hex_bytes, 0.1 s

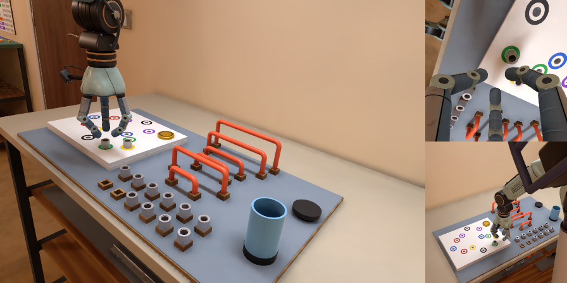R -221 273 630, 1 100 1, 64 -1 76, 28, tips 0 -22 145, 21 11 145, -18 9 145. Base. Camera 362, 4 40 91, 100 -9 0

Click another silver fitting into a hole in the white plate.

6F379F7D2800800800B828008008008038068127F3810805800800800
